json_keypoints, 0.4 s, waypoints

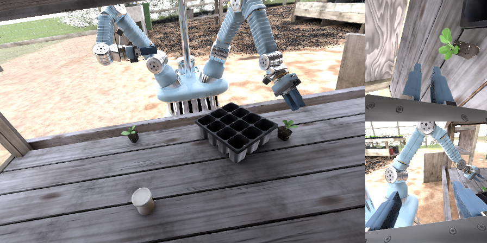R 324 -190 743, -15 99 -8, 98 16 15, 94. L 656 347 530, 79 17 -58, -56 -19 -81, 20. Camera 1190 -121 931, -81 2 -59, 11 99 -12
{"right": {"points": [341.9, -308.7, 753.1, 268.5, -199.5, 735.0, 379.8, -181.4, 751.8]}, "left": {"points": [560.6, 325.8, 600.2, 644.4, 342.8, 513.7, 666.9, 350.3, 546.4]}}

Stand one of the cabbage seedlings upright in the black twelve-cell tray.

{"right": {"points": [341.7, -308.5, 753.3, 268.3, -199.2, 735.1, 379.6, -181.1, 752.0]}, "left": {"points": [536.5, 292.3, 630.1, 620.2, 309.1, 543.5, 642.8, 316.6, 576.1]}}
